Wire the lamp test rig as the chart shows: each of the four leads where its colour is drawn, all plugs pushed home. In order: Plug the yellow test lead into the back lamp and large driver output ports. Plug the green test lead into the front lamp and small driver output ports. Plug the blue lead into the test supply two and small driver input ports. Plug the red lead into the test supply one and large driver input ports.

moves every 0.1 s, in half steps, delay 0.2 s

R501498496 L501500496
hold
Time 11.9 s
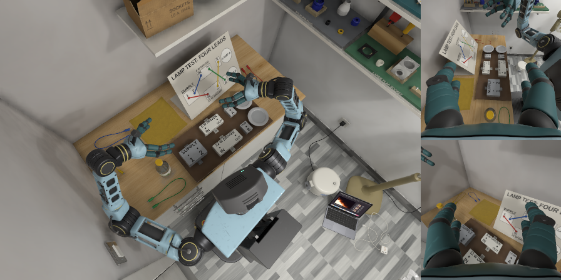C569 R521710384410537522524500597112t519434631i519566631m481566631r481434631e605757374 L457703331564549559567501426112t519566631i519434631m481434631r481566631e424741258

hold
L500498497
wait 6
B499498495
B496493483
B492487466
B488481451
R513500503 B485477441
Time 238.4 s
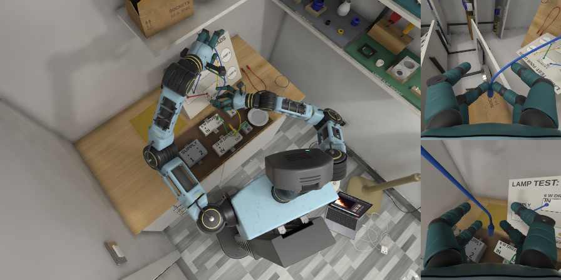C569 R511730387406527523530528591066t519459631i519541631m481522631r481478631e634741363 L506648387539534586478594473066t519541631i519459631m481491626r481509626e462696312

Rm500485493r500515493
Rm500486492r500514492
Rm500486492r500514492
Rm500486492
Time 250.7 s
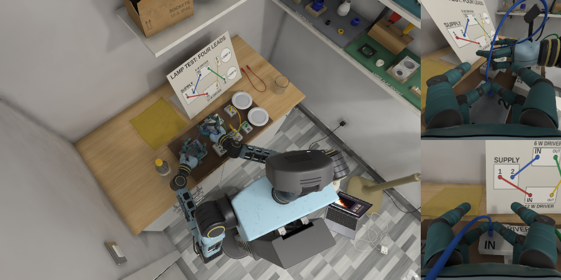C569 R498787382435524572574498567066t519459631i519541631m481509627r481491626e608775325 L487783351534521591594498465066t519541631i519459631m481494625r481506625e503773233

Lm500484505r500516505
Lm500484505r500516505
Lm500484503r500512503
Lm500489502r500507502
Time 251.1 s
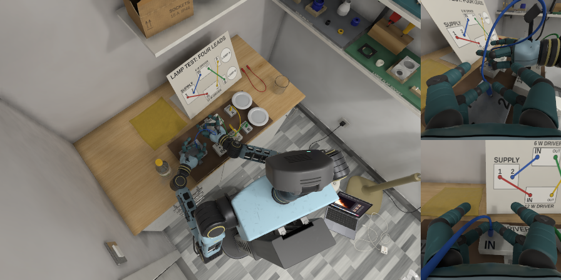C569 R498787382435524572574498567066t519459631i519541631m481509627r481491626e608775325 L487783351534521591594498465066t519541631i519459631m481486628r481513628e503773233

Lm500495501
Lm500500501
Lm500502500
Lm500502500
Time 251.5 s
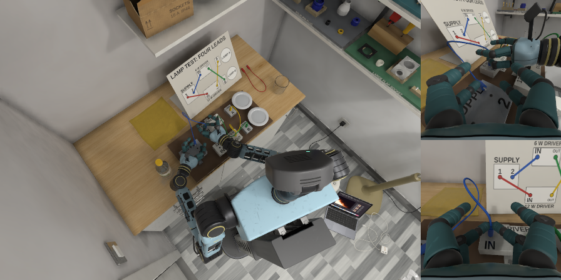C569 R498787382435524572574498567066t519459631i519541631m481509627r481491626e608775325 L487783351534522591594498465066t519541631i519459631m481472631r481524631e503773233

hold
hold
hold
hold
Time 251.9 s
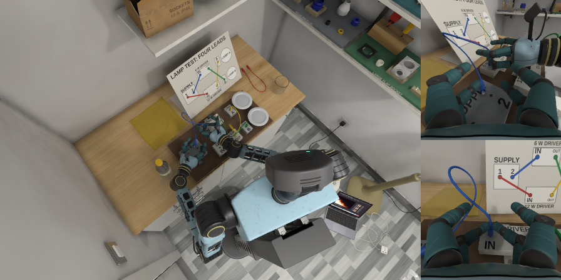C569 R498787382435524572574498567066t519459631i519541631m481509627r481491626e608775325 L487783351534522591594498465066t519541631i519459631m481474631r481525631e503773233

hold
hold
hold
hold
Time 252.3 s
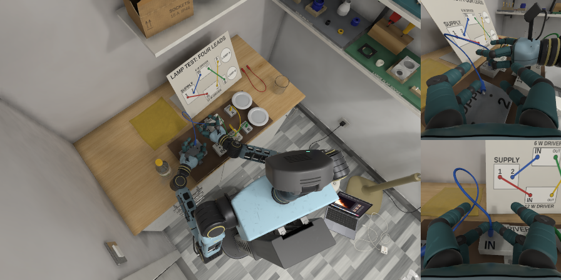C569 R498787382435524572574498567066t519459631i519541631m481509627r481491626e608775325 L487783351534522591594498465066t519541631i519459631m481474631r481525631e503773233

hold
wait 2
R501492498502500497500 L502496497
R501480498503498492500e500494516 L503490492499500502500
R498456499508496486500e499490527 L505484484498502503500
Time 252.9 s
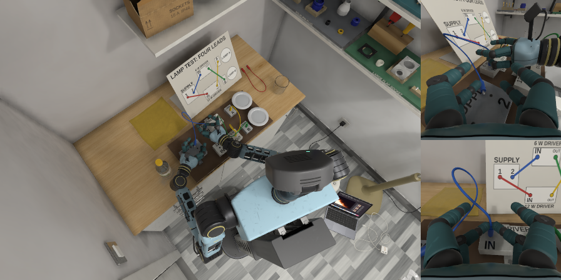C569 R498787382435524572574498567066t519459631i519541631m481509627r481491626e608775325 L487783351534522591594498465066t519541631i519459631m481474631r481525631e503773233

R497436498513496480500e494486536 L507478475496506505500
R497414498518494474500e488482544 L510472467495508506500
R497402498519490469500e485476552 L513466464492512507500
R498396499520488468500e481472556 L513460467493512509500
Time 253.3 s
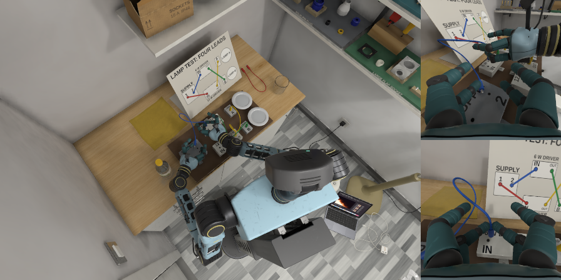C569 R497779382436526572572487568066t519459631i519541631m481509627r481491626e608774329 L488780349536524590593499464066t519541631i519459631m481474631r481525631e503772231

R500396500522486466500e477466558 L511456476494514508500
R502396501522486466500e477462558 L508452486495514506500
R503394502520484468500e474456559 L505448494496512505500
R505394504519484469500e474452559 L502446501498510503500
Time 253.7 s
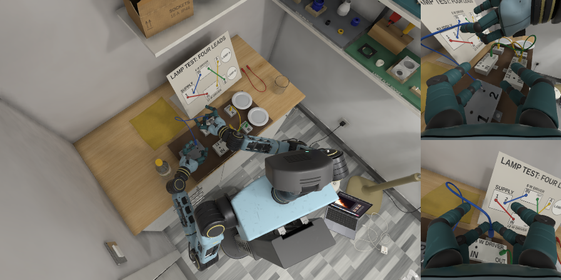C569 R496761382437530571562464570066t519459631i519541631m481509627r481491626e605769339 L490773343541530586590502457066t519541631i519459631m481474631r481525631e499770227

R505394504521482471500e475448557 L501446506500510503500
R508394503521480471500e478444557 L498448512500510503500
R509394505521478471500e481440556 L497448513502510501500
R513394506521478473500e483436553 L498448516502508501500
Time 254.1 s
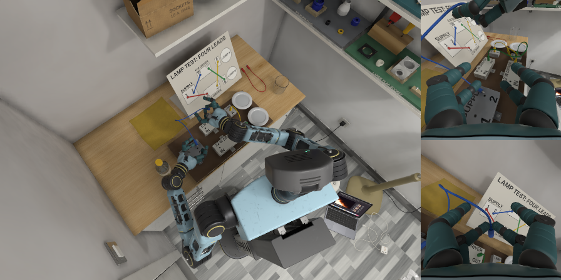C569 R497742383436534569545445570066t519459631i519541631m481509627r481491626e600761349 L490764344546532583587503451066t519541631i519459631m481474631r481525631e492770229

R513396506520476475500e489434550 L496450518502506501500
R515396507521476476500e491432547 L498450519503506500500
R517394508523474477500e496432543 L499452520503506500500
R518396506523472477500e499428540 L501452521503506500500
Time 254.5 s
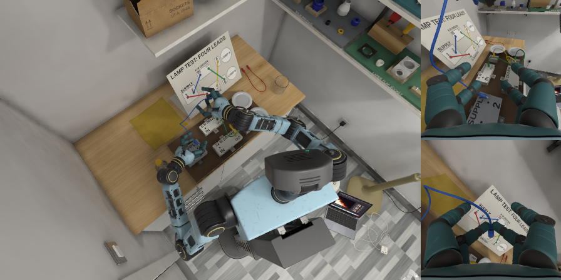C569 R498724384432537564525430567066t519459631i519541631m481509627r481491626e597750359 L489755347549532581585504447066t519541631i519459631m481474631r481525631e484770236

R519396508523472480500 L501452521
R522396507525470481500 L503452522501504498500
R522396507525470481500 L504452524
R524396509526468483500 L510452523502500497500
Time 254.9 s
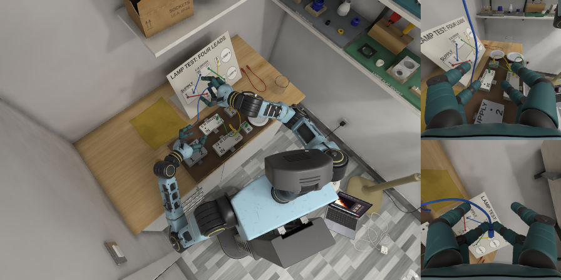C569 R501705385427538557503419558066t519459631i519541631m481509627r481491626e596737366 L488747351552531579583504444066t519541631i519459631m481474631r481525631e477770243

R525398510527468486500 L514456524504498498500
R527398511528468487500 L525462523504492495500
R527398511527466488500 L534470522502488497500
R527398511529466490500 L540482517501484496500
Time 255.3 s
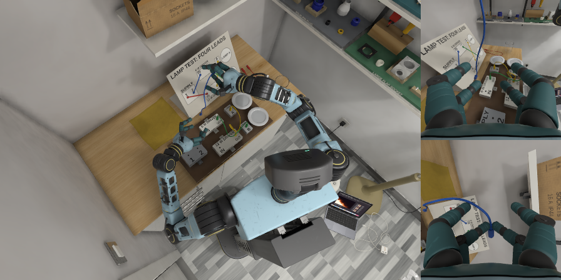C569 R504687387421538548484411543066t519459631i519541631m481509627r481491626e598724371 L490739355553530580583504444066t519541631i519459631m481474631r481525631e472769251

R527398511530466491500 L543494514500484497500
R528398512532466492500 L543504511500484497500
R527400511532468492500 L541508512500486497500
R523406510525476494500 L536510516500490497500
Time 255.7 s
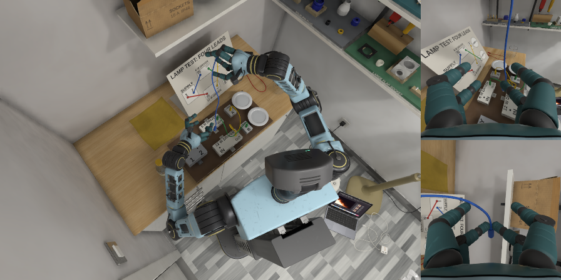C569 R509669389415536538470407521066t519459631i519541631m481509627r481491626e599713373 L496736359546529584588502452066t519541631i519459631m481474631r481525631e473770254

R515418507517484498500 L532508518498492499500
R509438505 L522506515
R504458501 L515504510
R504478498 L508502503500498500500
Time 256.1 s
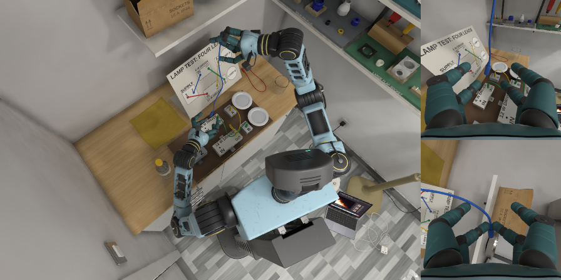C569 R512653391411535530465406503066t519459631i519541631m481509627r481491626e599701372 L502738362540529587591500458066t519541631i519459631m481474631r481525631e477772256

hold
hold
hold
R501500498
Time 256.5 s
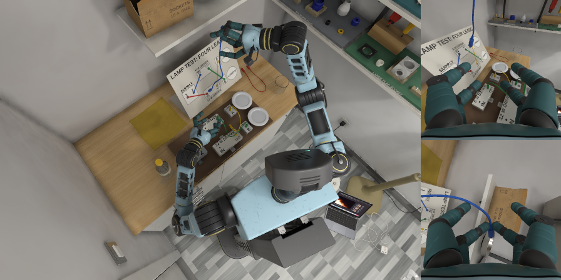C569 R512649391411534529465406502066t519459631i519541631m481509627r481491626e598697371 L504738363539529587591500459066t519541631i519459631m481474631r481525631e478773257

hold
hold
hold
R501500496
